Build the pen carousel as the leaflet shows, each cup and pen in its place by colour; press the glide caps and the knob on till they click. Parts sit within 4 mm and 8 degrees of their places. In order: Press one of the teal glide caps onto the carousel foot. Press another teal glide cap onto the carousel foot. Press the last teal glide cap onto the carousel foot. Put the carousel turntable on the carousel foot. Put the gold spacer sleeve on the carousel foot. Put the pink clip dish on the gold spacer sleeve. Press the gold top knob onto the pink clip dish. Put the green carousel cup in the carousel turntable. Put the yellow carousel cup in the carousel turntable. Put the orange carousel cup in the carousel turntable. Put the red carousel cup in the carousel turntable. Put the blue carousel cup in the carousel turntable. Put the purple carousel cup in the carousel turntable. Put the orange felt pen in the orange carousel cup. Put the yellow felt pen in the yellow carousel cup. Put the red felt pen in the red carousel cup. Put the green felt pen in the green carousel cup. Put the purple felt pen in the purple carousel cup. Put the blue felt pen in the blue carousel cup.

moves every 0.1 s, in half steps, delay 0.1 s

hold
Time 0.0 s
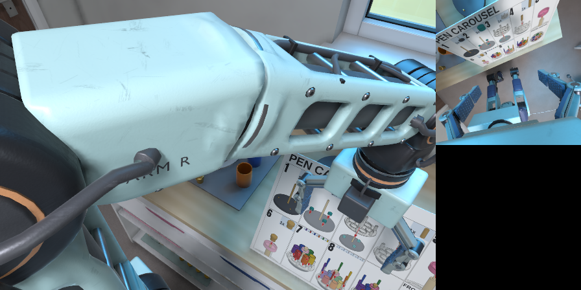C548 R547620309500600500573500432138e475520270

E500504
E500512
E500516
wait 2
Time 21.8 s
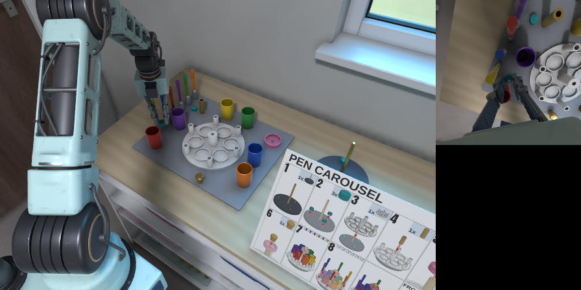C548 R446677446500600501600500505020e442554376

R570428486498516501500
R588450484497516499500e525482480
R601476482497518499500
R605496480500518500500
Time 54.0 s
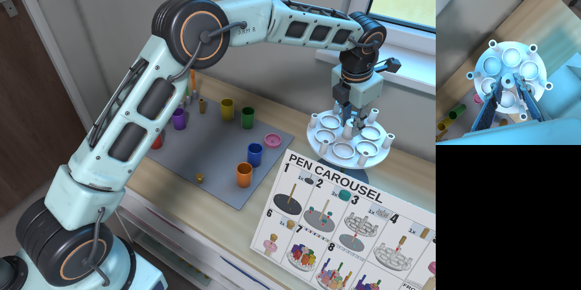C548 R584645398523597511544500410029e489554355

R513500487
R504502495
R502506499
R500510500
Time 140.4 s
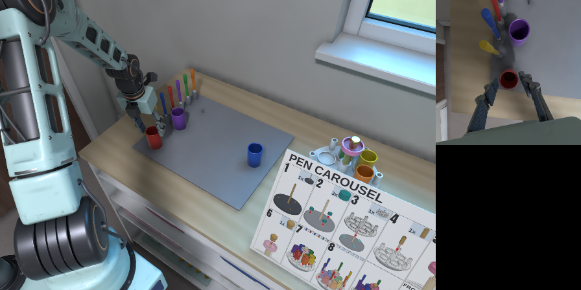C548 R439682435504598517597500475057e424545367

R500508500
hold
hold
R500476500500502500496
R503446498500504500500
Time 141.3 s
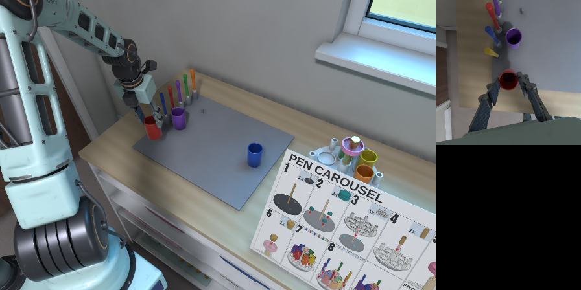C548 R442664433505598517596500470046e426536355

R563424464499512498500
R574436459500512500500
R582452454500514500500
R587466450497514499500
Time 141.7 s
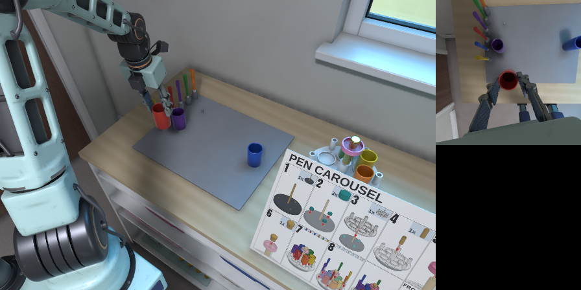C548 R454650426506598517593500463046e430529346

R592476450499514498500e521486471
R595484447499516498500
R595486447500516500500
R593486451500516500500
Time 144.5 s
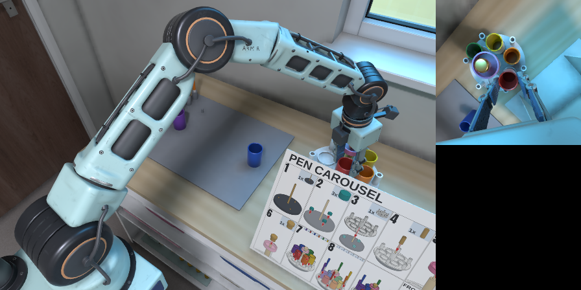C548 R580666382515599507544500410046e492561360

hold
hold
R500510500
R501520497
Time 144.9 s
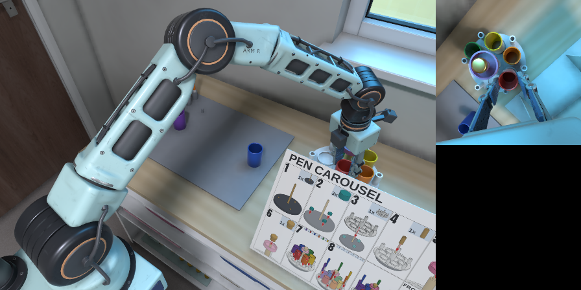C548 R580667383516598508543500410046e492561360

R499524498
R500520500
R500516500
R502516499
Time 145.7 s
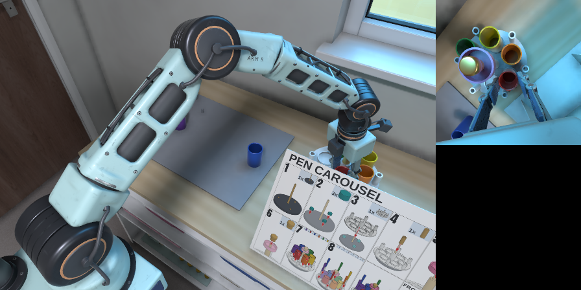C548 R580675382516598508543500410046e494564360

hold
R500502500498500501510
R500500500498500501507
hold
R500498500
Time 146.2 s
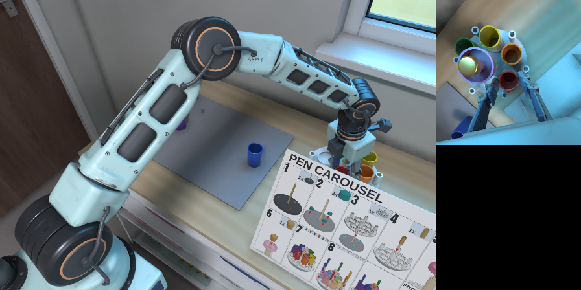C548 R580675382515599507543500410056e494564361

R500486500
R500464500
R492438503502500499500e474470498
R482420510
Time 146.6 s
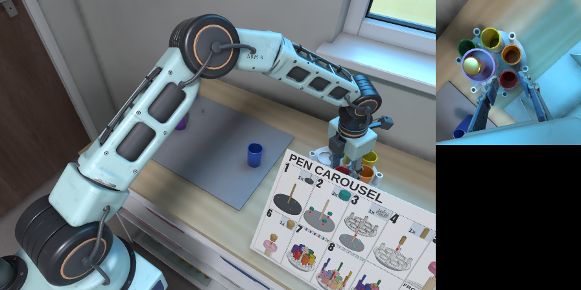C548 R580671382515599507543500410054e493563360

R460422523501500497500
R439442532
R420466542501500497500
R415488546
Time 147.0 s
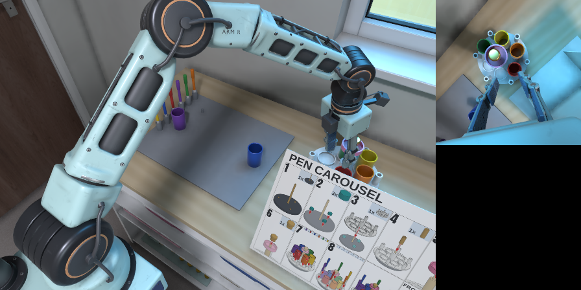C548 R572656387517598508543500410054e482552360

R411504546501500497503
R413512547501500497503
R412518548502500499500
R412522545502500499500e440490514
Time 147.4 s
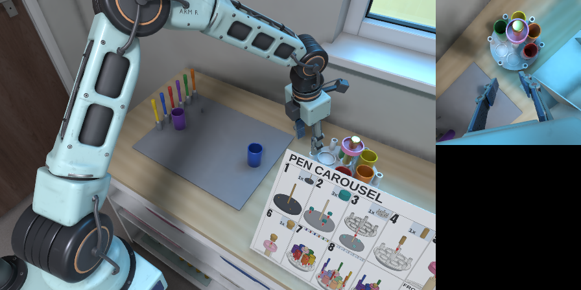C548 R553656397520598509543500410057e468545362

R412526545502500499500
R413530547501500497500
R420538542501500497500
R425548539502500499500
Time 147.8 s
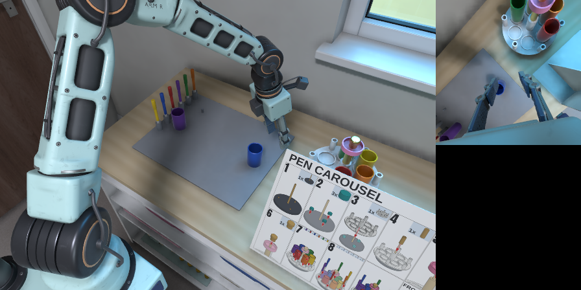C548 R534661406522597510543500410057e455544365

R441552531502500499500
R465548519
R486534507
R497516502
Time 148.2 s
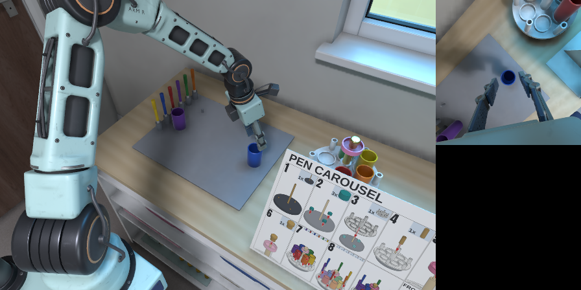C548 R522672413524597511543499410057e449548370

hold
hold
R500524500
R500548500
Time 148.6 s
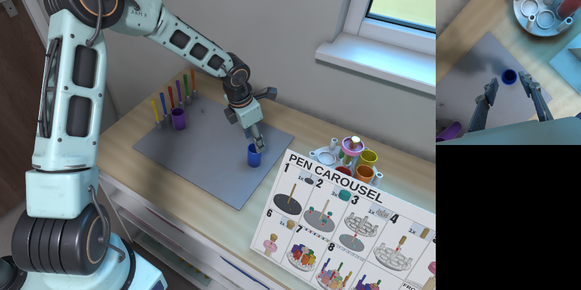C548 R521674413523597511543500410057e450548370

R500550500
R500532500502500499486
R499516498
R499506498
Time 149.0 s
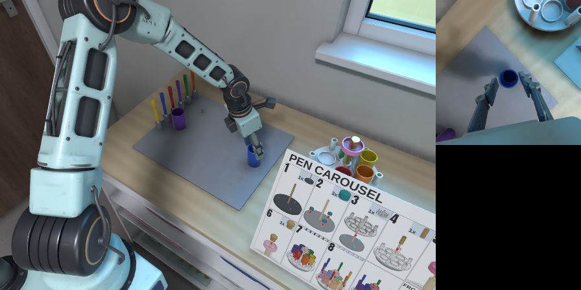C548 R522683413524597511543500410057e453552373

R498502501
hold
hold
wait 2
R500476500500502500500
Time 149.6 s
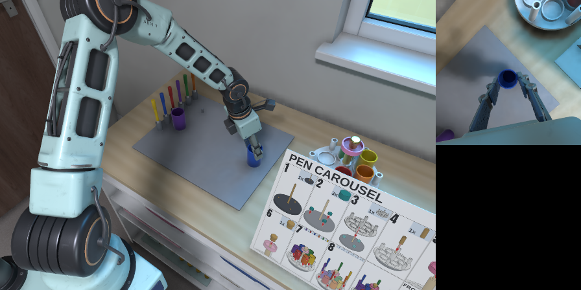C548 R521683413524596511543500410046e453552374

R504450502500504500500
R518426505500512500500e470484491
R534418511498518501500
R553424522498522501500
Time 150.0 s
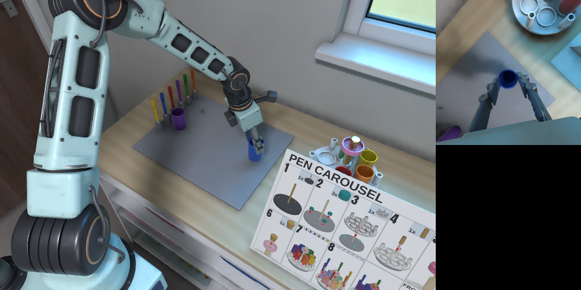C548 R523674414524596511539500408046e449549372

R572440528500524500500
R587458528500526500500
R591468523502526499500
R596470512501528497500
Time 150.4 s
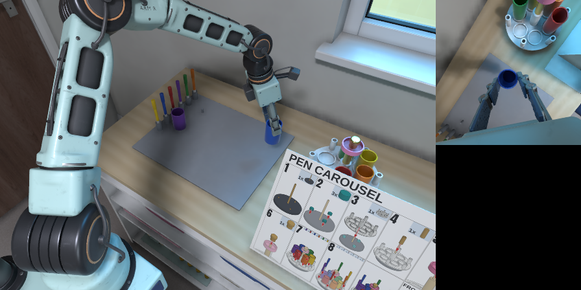C548 R537660419524597505522500403046e453554375

R594470499501528497500
R592470483502528499500
R592474471502528499500
R586490463502526499500
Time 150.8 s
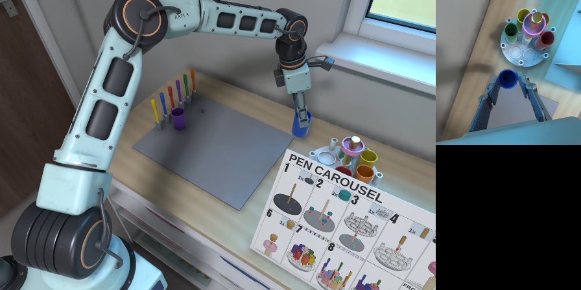C548 R558654419525597500501499400046e466563378

R581510462502524499500
R561544468502520499500e546548503
R538570481499518498500
R520570491499514498500
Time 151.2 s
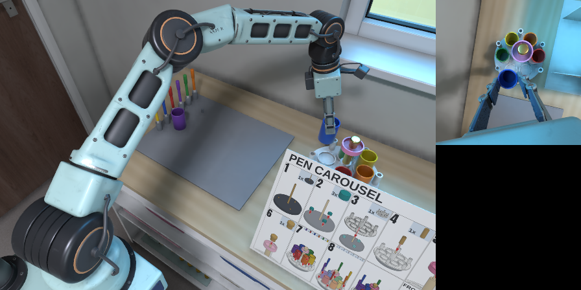C548 R574656411524597496483500402046e479572377

R508550497502508499500
R501524497502504499500
hold
R498500501
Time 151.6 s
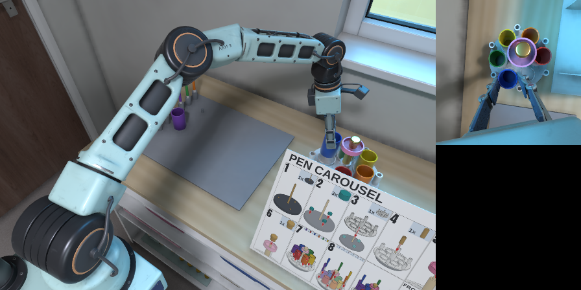C548 R577668410525597494475500403046e482579379

hold
hold
R502510499
R502520496
R503524498
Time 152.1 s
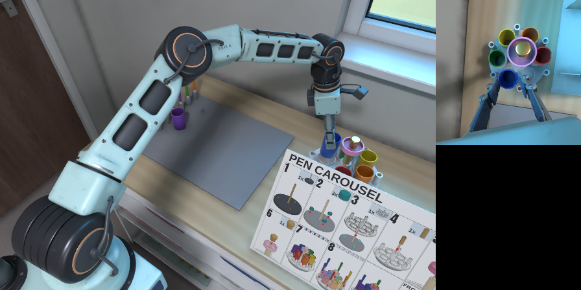C548 R577668410525597494475500403046e482580379

R500522500
R500518500
R500514500
R500512500
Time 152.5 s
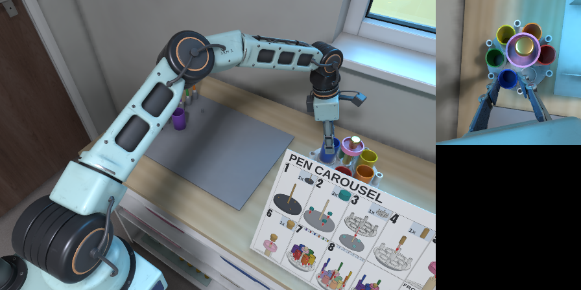C548 R577673410525597493475500403046e483582379

R500510500
hold
R500502500
hold
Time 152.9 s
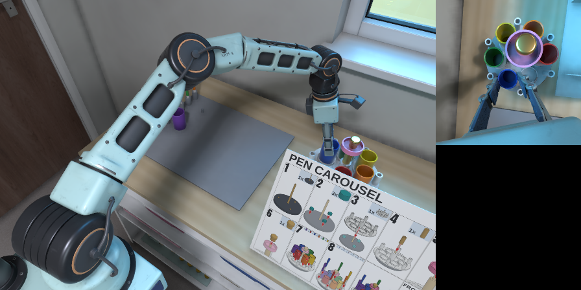C548 R577675410525597494475500403046e483583379

hold
R500502500500500500510
R500500500500500500507
hold
hold
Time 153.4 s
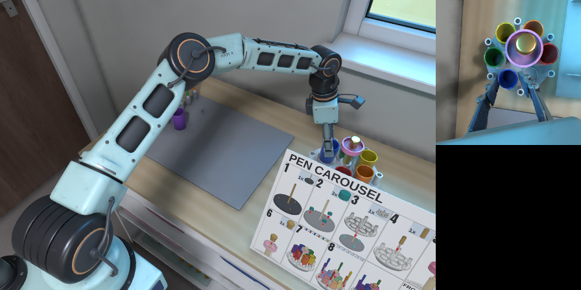C548 R577675410525597494475500403053e483583379

R500484500
R500458500500498500500
R493428500500492500500
R481406504501482502500
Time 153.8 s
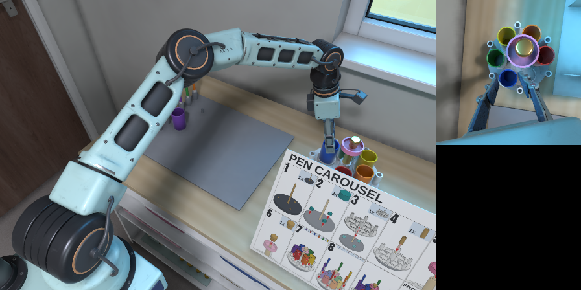C548 R577669410525597494476500403054e483581379

R457408508501472504500
R431426513499466506500e441426487
R412454516498464504500e428432491
R401478519499464503500e426436487
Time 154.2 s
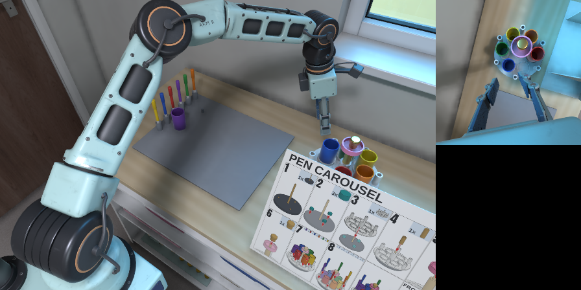C548 R566652412524597500498500400054e474565376

R402498516498464504500
R408510517498464504500
R411518519499462506500
R415520517499462506500
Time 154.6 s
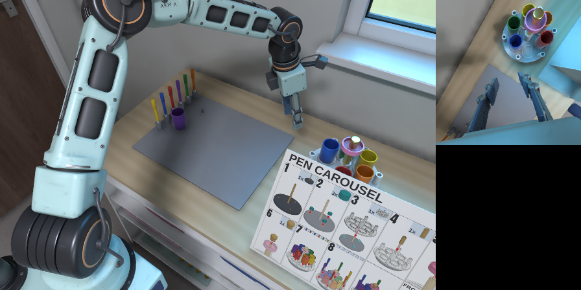C548 R545652416521598506526500403053e460553372

R419520519498464504500
R416520523498464504500
R419518524496464505503
R420520525496462505500e475490495
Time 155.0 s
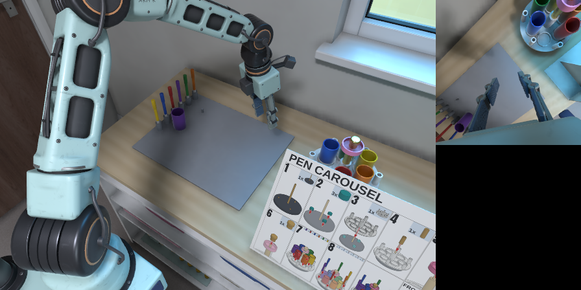C548 R525656421516598510554500416055e452546368

R422520527498462504500
R421520530498462504500
R422518531498464504500
R423518536497464502500
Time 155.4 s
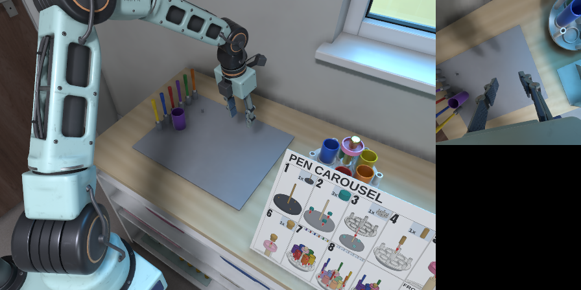C548 R510660426511599512574500432057e448545367

R424520537497464502500
R422522541497462502500
R421522544497462502500
R421520547497464502500e478518517
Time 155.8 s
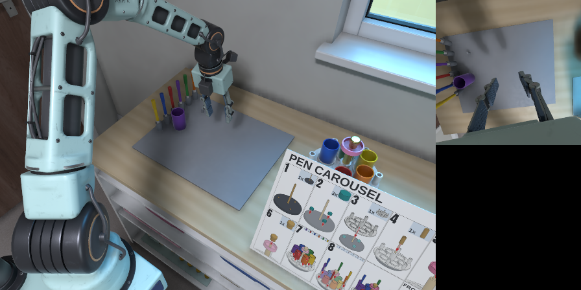C548 R493665434506599512590499456057e444545369

R417522549497464502500e476522521
R415522553497464502500e477526523
R412524555497464502500
R412524555498468501500
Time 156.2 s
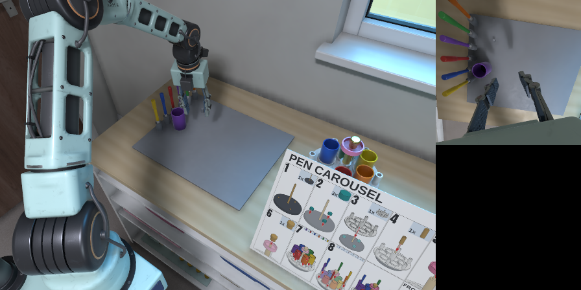C548 R475669446502600510598500482057e439550373

R420522550498474501500
R437518538500480500500
R463510523500488500500
R485502510
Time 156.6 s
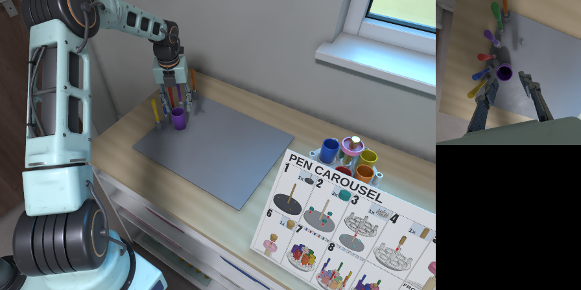C548 R459674455500600508600500500057e435557378

hold
hold
R500500500
R500514500
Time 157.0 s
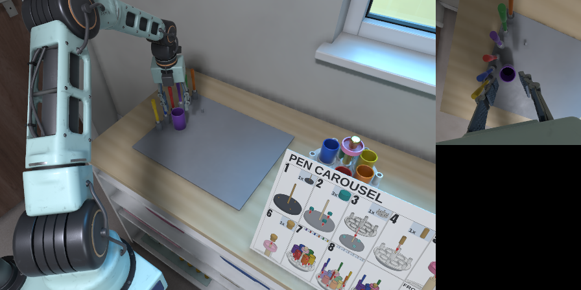C548 R458674456500600508600500501057e434558379

R498538501
R498548501
R500540500
R500524500500500500486
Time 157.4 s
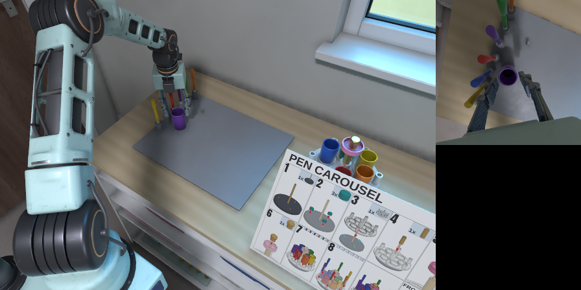C548 R458681456500600508600500501057e435561381

R500512500
hold
hold
hold
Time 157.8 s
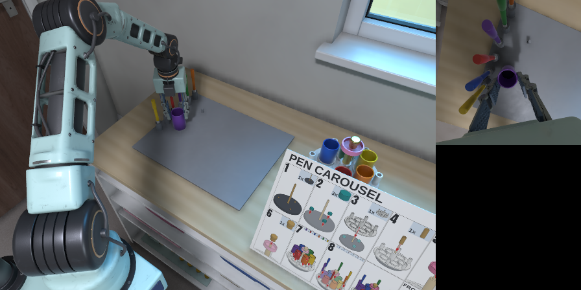C548 R458684456500600508600500501046e435563382

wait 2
R502472499500502500500
R508444494500506500500
R526426478500514500500e496454469
R546426461500520500500e501448463
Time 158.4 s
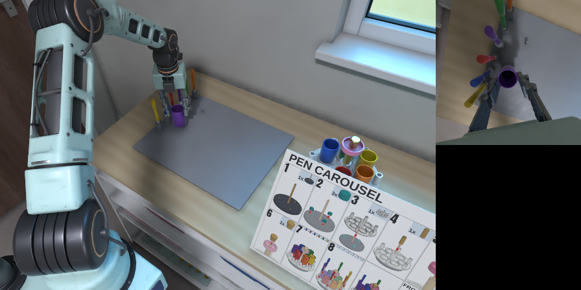C548 R459678456500600509600500499046e435559380

R563436450500524500500e512448460
R573450440500526500500e520456462
R577466435498528501500e521464467
R582472432498532501500
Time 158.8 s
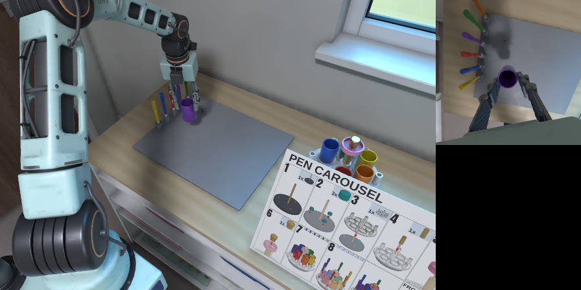C548 R473663443502600509598500479046e438546370

R583476434500532500500
R584480435499532498500
R585482437497534499500
R589482439497536499500
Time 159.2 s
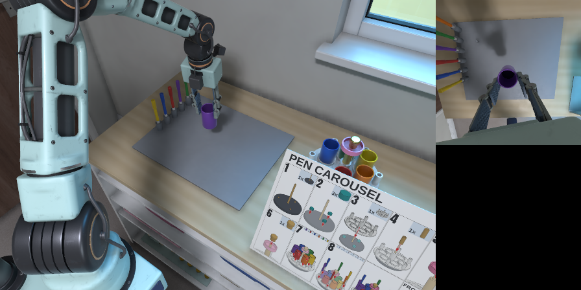C548 R489659431503600509591500459046e442542365

R592482442500536500500
R593480444500536500500e525498495
R595482447499536498500
R594482453499536498500
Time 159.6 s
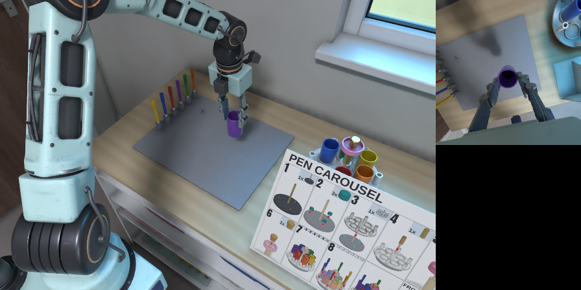C548 R509654418505600507577501436046e449540363

R598482455499538498500
R600482458500536500500
R601482463500534500500
R603482466501534497500
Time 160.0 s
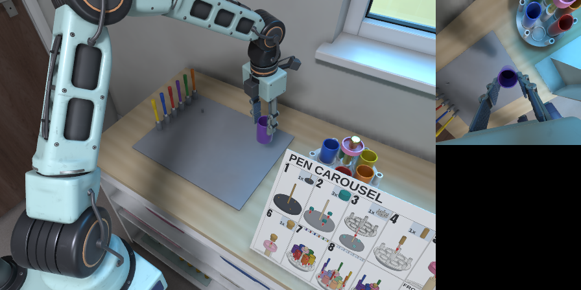C548 R530651408507600505556500417046e457543364

R603490466501534497500
R604500468499532498500e562544516
R601518470500530500500e566552515
R592536471502528499500e567556513
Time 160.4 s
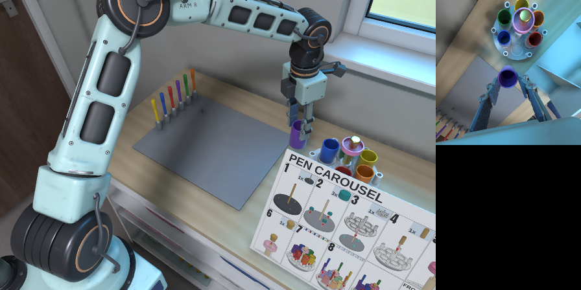C548 R552648401508600502534500406046e470551366

R574562477502524499500
R552580484501522497500
R527574494501516497500
R512556497501512497500
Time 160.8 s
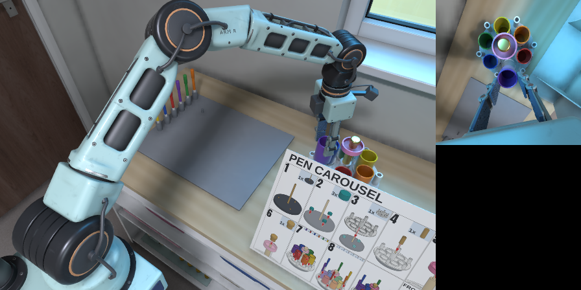C548 R568661396508600501515500401046e484564369

R502530499
hold
hold
hold
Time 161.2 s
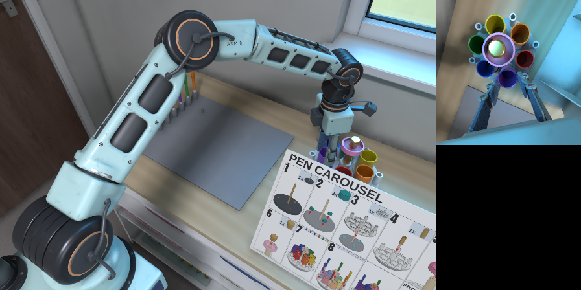C548 R570668395509600501510500400046e485567370

R500510500
R503518501
R503522501
R500520500
